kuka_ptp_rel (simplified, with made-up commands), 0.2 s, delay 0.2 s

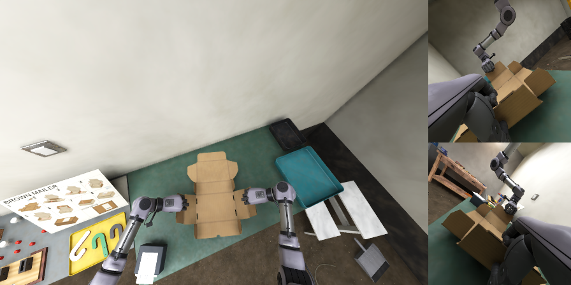R joints 0 8 89 66 -100 -98, 327 -150 109, -8 35 -93, -21 91 36, 11, tips 16 17 108, 22 42 64, 5 44 74, -11 40 66, -27 38 59. L joints -25 18 109 75 -71 -86, 252 172 108, 8 -36 -93, -21 91 -36, 11, tips 15 -16 109, 22 -42 63, 5 -43 74, -11 -40 66, -27 -38 59. Torso joints 658. Base. Head 8 62. Camera 224 9 952, 46 7 -88, 14 -99 0

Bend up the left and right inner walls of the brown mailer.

R: PTP_REL {A1 -1.00, A2 -3.38, A3 2.07, A4 -3.20, A5 -0.88, A6 0.75}
R: GRIP(10.2)
L: PTP_REL {A1 0.73, A2 -4.42, A3 0.92, A4 -4.17, A5 -2.40, A6 0.71}
L: GRIP(9.8)
